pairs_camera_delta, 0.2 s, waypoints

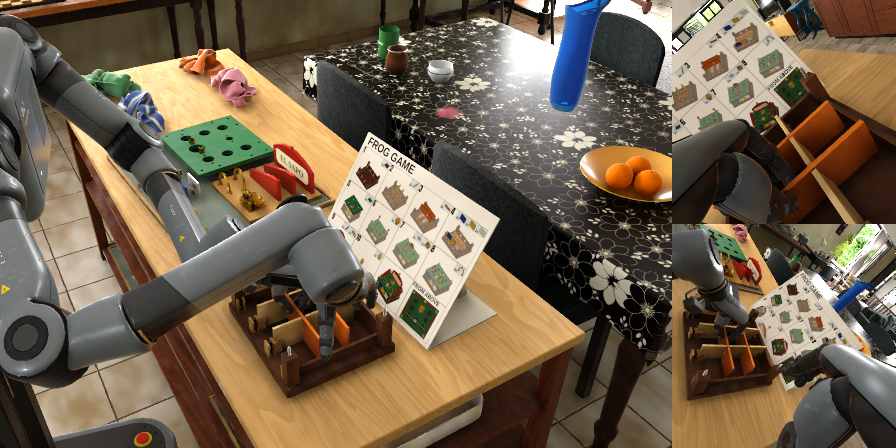R 4 149 1000, -1 81 58, 29 -56 78, 96, tips 17 -13 122, 29 106 123, 6 107 125, -18 107 121. L -82 162 1326, 4 79 61, -91 28 -30, 0, tips 17 -37 123, 24 -55 124, 6 -53 124, -14 -43 56. Base. Camera 983, -1 -82 -58

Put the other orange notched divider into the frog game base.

R: position x=+0 y=+0 z=+0 thumb thumb_x=+0 thumb_y=+0 thumb_z=+0 index index_x=+0 index_y=+0 index_z=+0 middle middle_x=+0 middle_y=+0 middle_z=+0 ring ring_x=+0 ring_y=+0 ring_z=+0 | L: position x=+0 y=+1 z=+1 rotation rx=-0.1 ry=+0.0 rz=+0.1 grip=-1 thumb thumb_x=+0 thumb_y=-1 thumb_z=+0 index index_x=+0 index_y=+0 index_z=+0 middle middle_x=+0 middle_y=+1 middle_z=+0 ring ring_x=+0 ring_y=+0 ring_z=+0 | base forward=+0 left=+0 turn_left=+0.0
